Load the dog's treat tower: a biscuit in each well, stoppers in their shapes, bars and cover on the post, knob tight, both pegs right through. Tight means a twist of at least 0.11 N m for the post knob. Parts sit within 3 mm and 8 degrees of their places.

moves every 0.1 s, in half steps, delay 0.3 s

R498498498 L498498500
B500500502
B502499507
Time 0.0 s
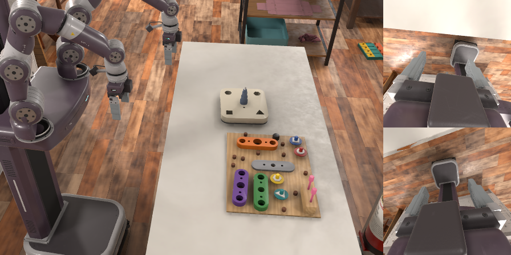C540 R438728545501600500483500402094e380635532 L480735647501600500483501401094e420645632

R496500500 B504498514
B505497521
B506496527
B508495534
B510495541
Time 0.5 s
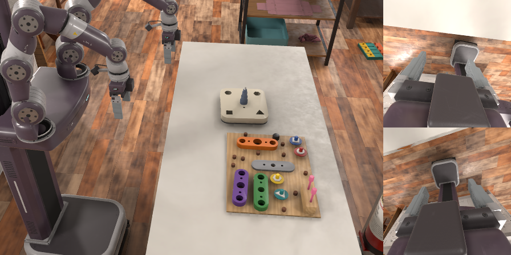C540 R440728547501600500487500401094e383635533 L478735651500600500487500401094e419645634

L498498498 B512494547
B513493552
B514493557
B516493562
R498498499 B517492566
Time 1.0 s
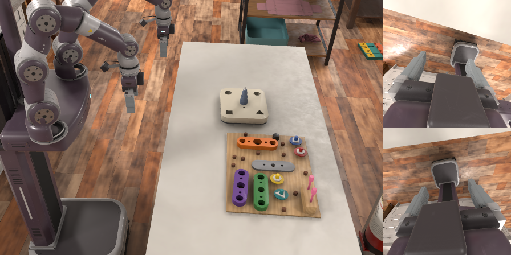C540 R448728556501600500501500400094e393635533 L471735664500600500501500400094e416645638

B518491571
B519491575
B519491576
B520490579
B520490582
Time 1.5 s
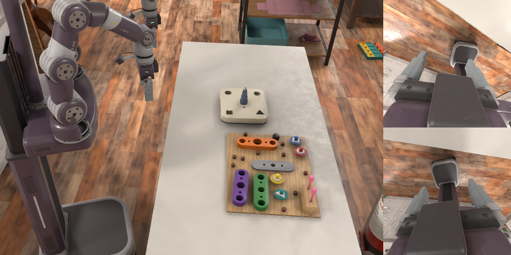C540 R461728577500600500529500404094e415635540 L452735687500600501529500404094e406645647

B520490582
B521490582
B521490583
B521490582
B520490580
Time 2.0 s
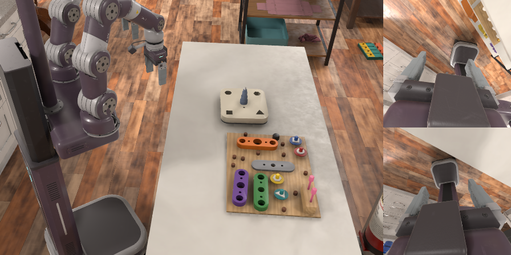C540 R467728603500600501557500418094e435635553 L424735704500600501558500418094e393645652

B520490579
B519491576
B519491574
B518491570
B516492566
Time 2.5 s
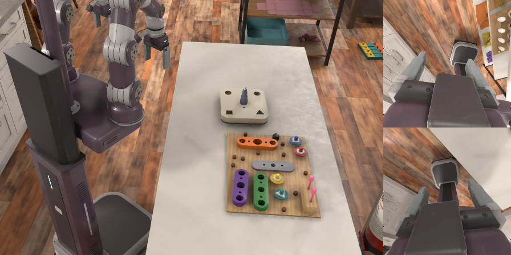C540 R465728629500600501579500439094e449635572 L393735713500600501580500440094e379645653

B515493561
B514493557
B513493552
B511494545
B510495539
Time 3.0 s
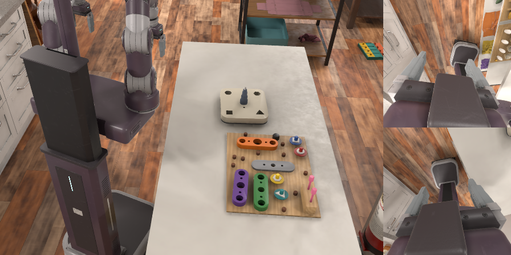C540 R458728647500600501591500459094e455635586 L369735713500600501591500459094e370645651

B509496534
B507496527
B504497520
B503498513
B502499507
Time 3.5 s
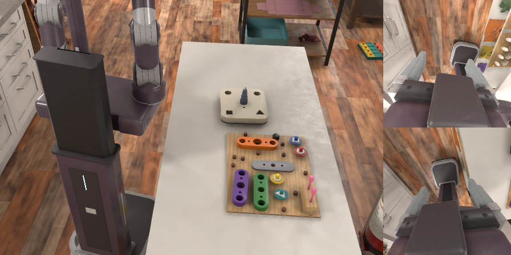C540 R451728658500600501596500474094e458635599 L353735709500600500597500474094e363645649

B501495502
B502485500
B503479499
B502482499
hold
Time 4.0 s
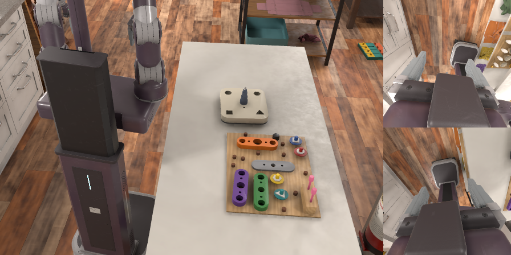C540 R451727660500600501597500477094e461635602 L351735708500600500597500478094e364645648

hold
hold
hold
hold
hold
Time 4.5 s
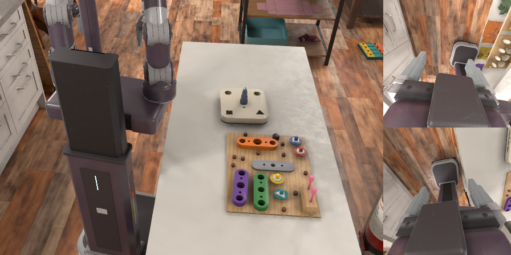C540 R457728659500600501597501477094e466635601 L358735707499600501597501477094e369645647

hold
hold
hold
E496501
E479504
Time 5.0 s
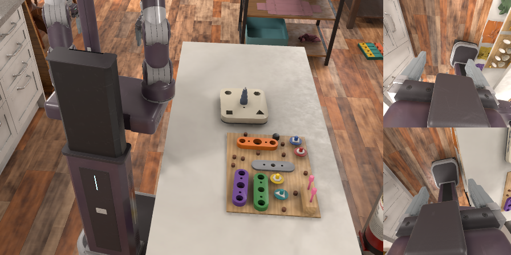C540 R457728660500600501597501477094e466635602 L358735707499600500597501477094e369645647

E452509
E420514
E390519
E367524
E352527
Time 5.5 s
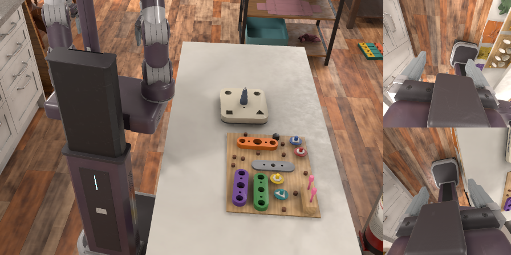C540 R457728660500600501597500477094e466635602 L358735708500600500597501477094e369645647

E346528
E351527
E365524
E388520
E418515
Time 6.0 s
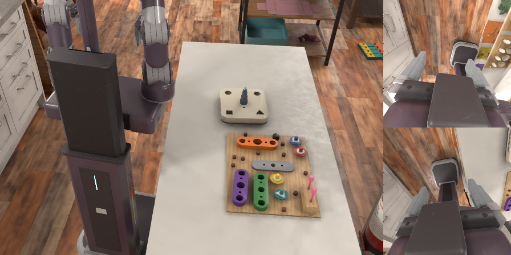C540 R457728660500600501597500477094e466635602 L357735708500600500597501477094e369645647

E452509
hold
hold
hold
hold
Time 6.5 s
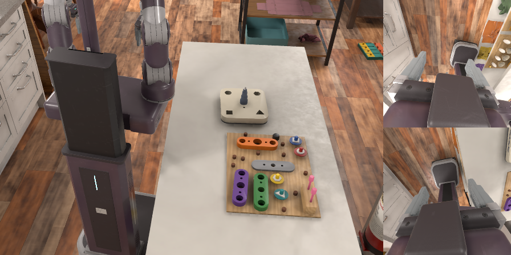C540 R457728660500600501597500477094e466635602 L357735708500600500597500477094e369645647

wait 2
R521508481
R546518460500500500494
R566526444
R582532432500500500497
R588534429
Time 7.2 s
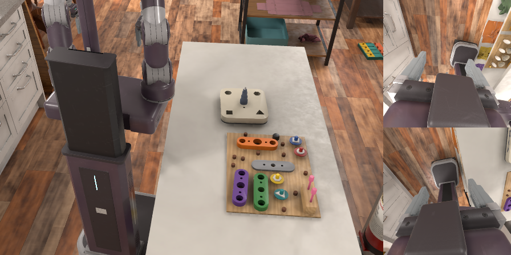C540 R459729658500600500597500477094e466635601 L357735708500600500597500477094e369645647

R588536429500498498496e511496477
R588536429e510498485
R588536427498500498496e513502494
R588536427e518506502
R588538427498500498496e525506511
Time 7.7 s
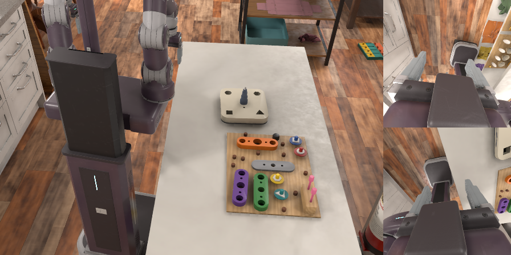C540 R480738641499600501597502477081e470634592 L358735707500600500597500477094e369645647

R588538427e538508517
R588536427499498496500e550512515
R590536427e561516512
R588538427e570520505
R588538427e579524498
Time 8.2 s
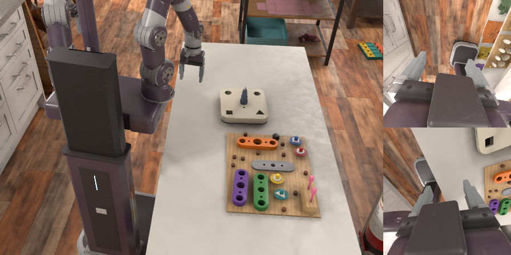C540 R504748622498600501597503477073e477635593 L358735707500600500597500477094e369645647

R588538427496500497497
R588538427
R588538427499498496500
R586536429
R582534432
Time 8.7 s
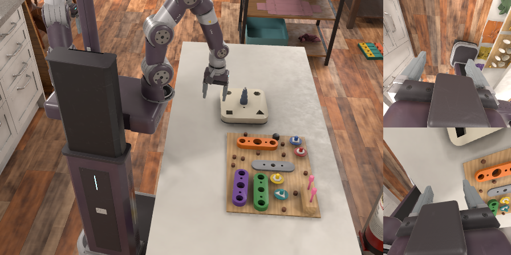C540 R530760601498600501598502478070e502643592 L358735707500600500597500477094e369645647

R568530445
R550522460
R527510477
hold
hold
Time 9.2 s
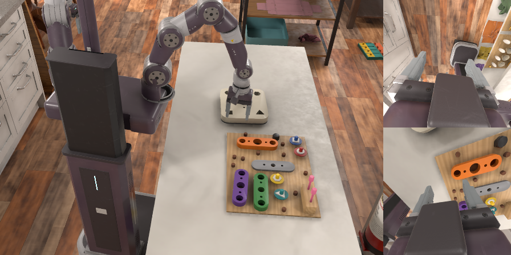C540 R550769585499600501598501479070e517652585 L358735707500600500597501477094e369645647

hold
hold
hold
hold
R498496498
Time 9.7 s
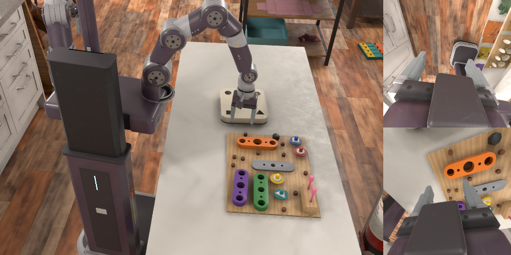C540 R553770583500600500598500479070e519653583 L358735707500600501597501477094e369645647

hold
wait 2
R511514491500500500489
R523532481500500500462
R532548472
R539556467500502500496
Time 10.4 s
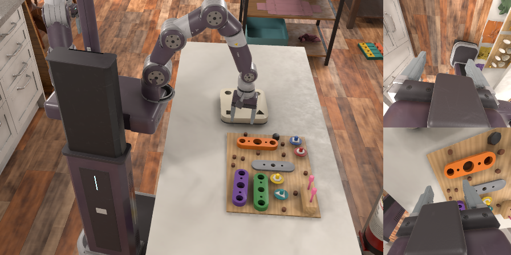C540 R554770582500600500598500479069e520654583 L358735707500600501597501477094e369645647

R541558465
R536556469498500498500
R530544474
R520528483
R509514491
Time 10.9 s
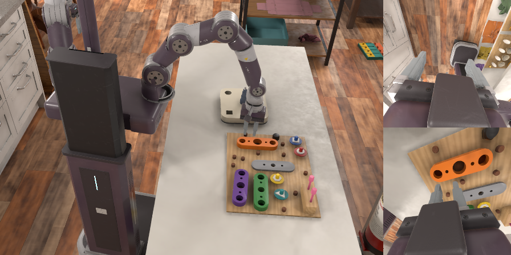C540 R564785574499600500598501478027e532669578 L358735707500600500597501477094e369645647

hold
hold
hold
hold
hold
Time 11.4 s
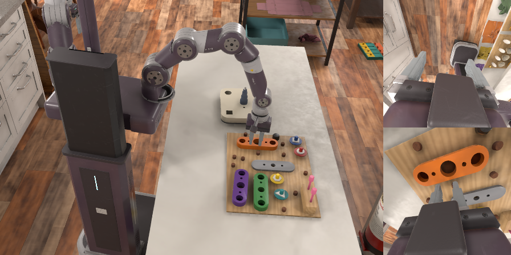C540 R568791571500600500598500478027e535673576 L358735707499600501597501477094e369645647

R511516479500500498500
R521534460
R516538472
R506532489
R500520498500500498500
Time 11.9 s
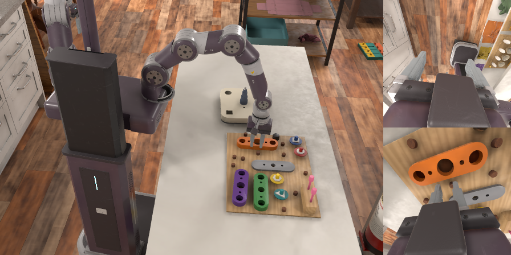C540 R570794567501600500598499478027e536677573 L358735707500600500597501477094e369645647

R498512500
hold
R498500500
hold
R498498500500500500486
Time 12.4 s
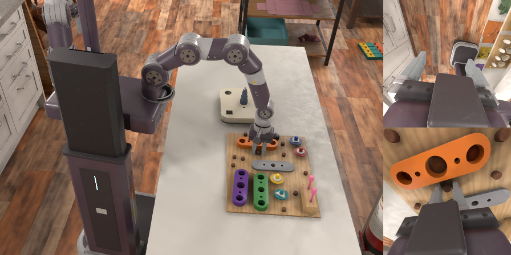C540 R571800566501600500598499478027e538682572 L358735707499600501597501477094e369645647

hold
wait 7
R496498499
hold
hold
hold
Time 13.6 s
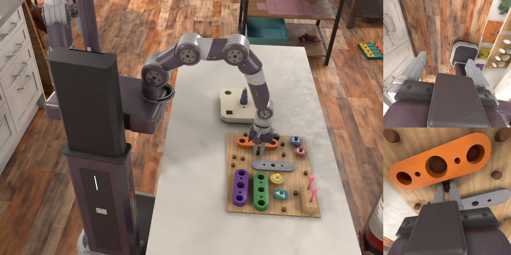C540 R571800566501600500598499478015e538682572 L358735707499600501597501477094e369645647

R498472502
R499446508
R502434531
R508438560500498500500
R513460586
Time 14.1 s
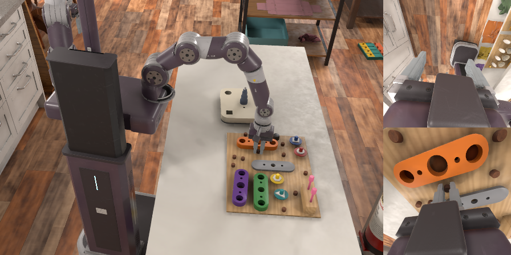C540 R571794567501600500598499478015e536677573 L358735707499600501597501477094e369645647

R514488603502498500500
R518502609502496500500
R516506609
R515504611502498500500
R515504611502498500500
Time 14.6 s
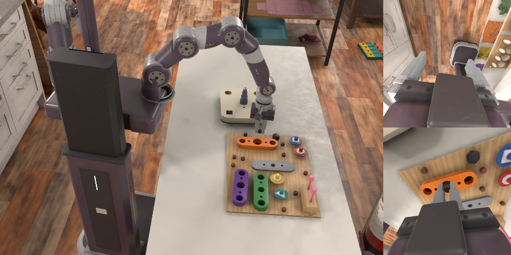C540 R575786590501600500598499480015e535672588 L358735707499600501597501477094e369645647

R516504609
R515504601502498500500
R511504580
R507502555
R504498529
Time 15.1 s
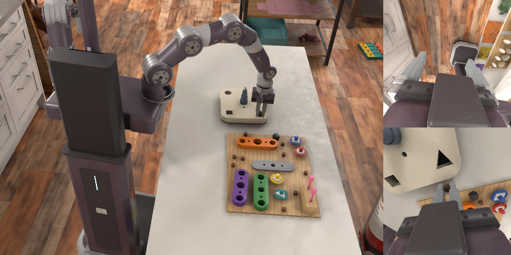C540 R579788617500600500598499482015e536677603 L358735707499600501597501477094e369645647

hold
R498498500
hold
R498502500
R500514500500500498500
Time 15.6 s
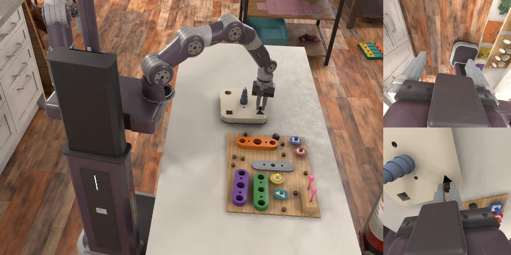C540 R581788628500600501598500482015e536682611 L358735707499600501597501477094e369645647

R500524498
R498522498
R498512498
R498504500
hold
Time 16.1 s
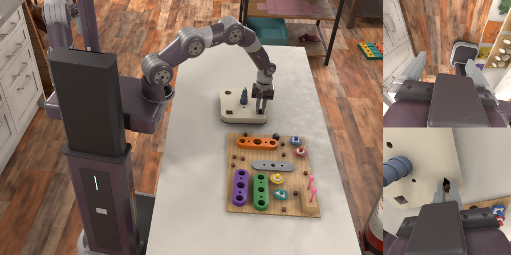C540 R581793628501600501598499482015e537685611 L358735707499600500597501477094e369645647

hold
hold
R498498498500498500509
hold
hold
hold
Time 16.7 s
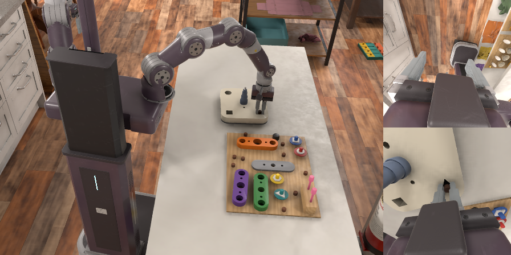C540 R581794628501600501598499483015e537685611 L358735707499600500597501477094e369645647

R495488491498502500500
R485470480496506501500
R469468458492510503503
R453484431487514504500
R445496414483516506500
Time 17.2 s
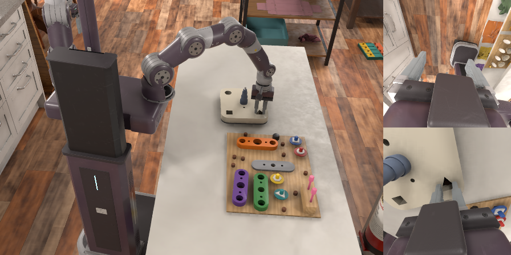C540 R580791626501600499598499481024e536682610 L358735707499600500597501477094e369645647

R442500409483516506500
R448500420485514504500
R460500440490508503500
R473500460494504501500
R486498482
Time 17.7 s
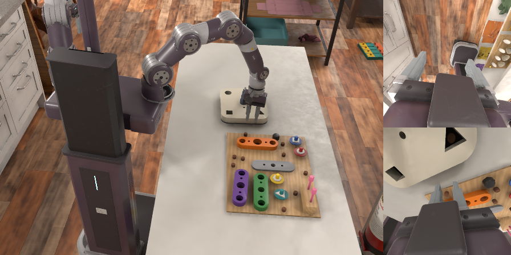C540 R567790607496599488595500469027e534676604 L358735707499600500597501477094e369645647

hold
hold
hold
hold
hold
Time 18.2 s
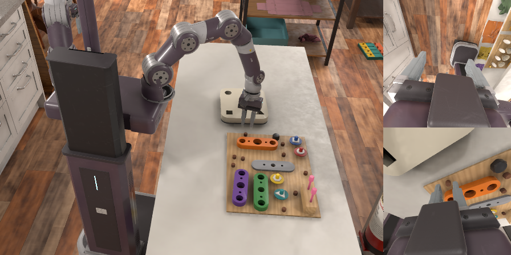C540 R563790600495599484594499466027e532673601 L358735707499600500597501477094e369645647

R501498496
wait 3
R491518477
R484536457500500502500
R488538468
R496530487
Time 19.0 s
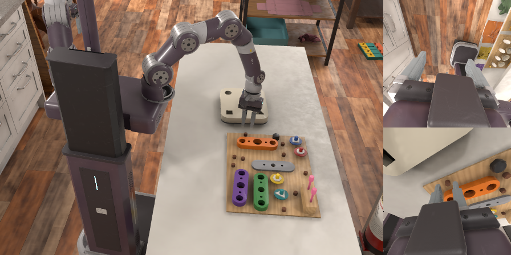C540 R563790599496599484594499466027e533674600 L358735707499600500597501477094e369645647

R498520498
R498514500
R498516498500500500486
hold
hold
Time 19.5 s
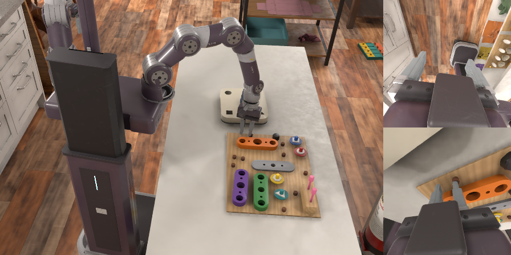C540 R561797594495599484594500466027e536679598 L358735707500600501597501477094e369645647

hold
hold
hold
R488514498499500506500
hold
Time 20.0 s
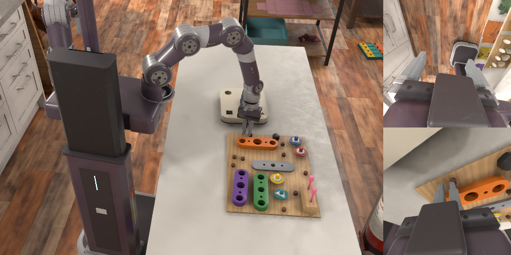C540 R562798594497599484594497466014e536679598 L358735707500600501597501477094e369645647

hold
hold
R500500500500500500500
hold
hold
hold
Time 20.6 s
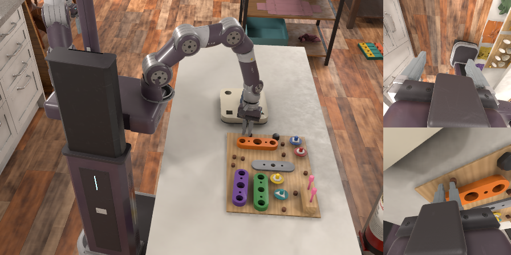C540 R562798594497599484594497466013e536679598 L358735707500600501597501477094e369645647

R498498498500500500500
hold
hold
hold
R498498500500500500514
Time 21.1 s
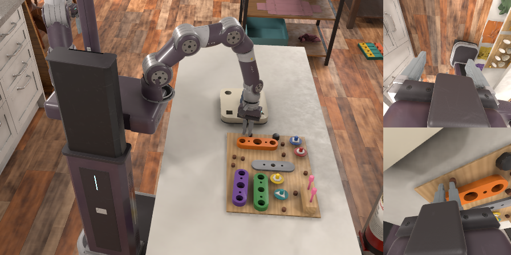C540 R563797594498599484594496466013e535679598 L358735707499600501597501477094e369645647

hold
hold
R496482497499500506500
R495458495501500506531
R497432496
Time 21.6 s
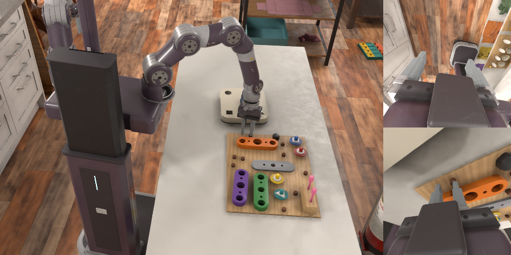C540 R563797594498599484594497466027e535678598 L358735707499600500597501477094e369645647

R497412492500500502533
R492404483499500504500
R492404473
R492420469501500504500
R492440473
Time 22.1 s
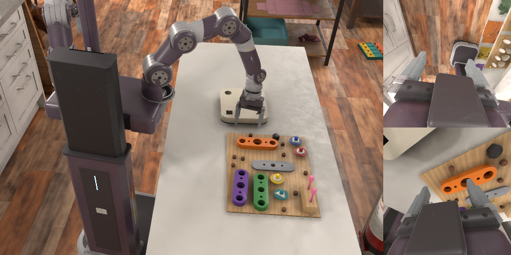C540 R561778592494599484594500466090e528664595 L358735707499600500597501477094e369645647

R494464485
R499486494
hold
hold
R500528502500498498471
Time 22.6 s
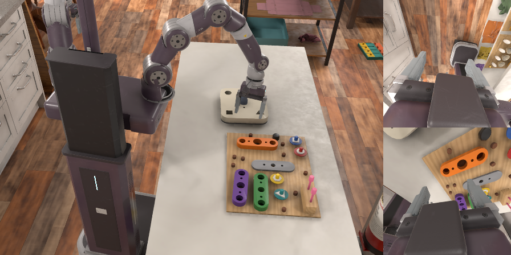C540 R560765587493599485594502466090e521655591 L358735707499600501597501477094e369645647

R501558506500492498460
R505582509498486498460
R505594509499484496478
R501582506501486496500
R499558504
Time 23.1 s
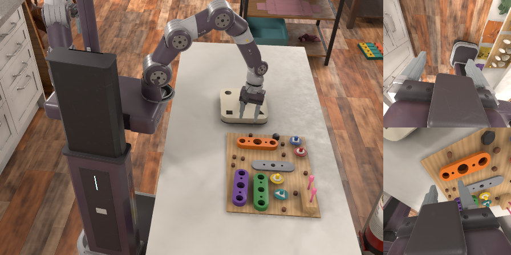C540 R561774588494599484595501470038e525659592 L358735707500600501597501477094e369645647

R498528500500498498500
hold
hold
hold
R518518513500498498500
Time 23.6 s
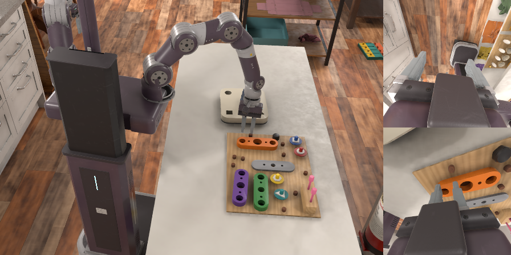C540 R561790589496598483597500478027e533672595 L358735707499600501597501477094e369645647

R535536523
R526538518
R509530507
R500520500500498498500
R496512497
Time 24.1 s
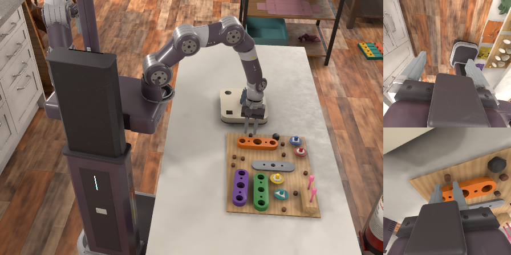C540 R566795592497598483598499478027e535677596 L358735707500600501597501477094e369645647

hold
R498500500
hold
R498498498500500500486
R498498498
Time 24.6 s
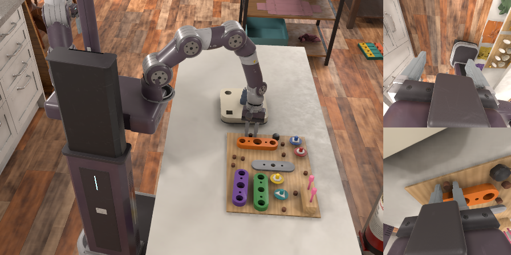C540 R567799593498598483598499479027e537682597 L358735707499600501597501477094e369645647

hold
hold
hold
hold
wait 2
R496476501
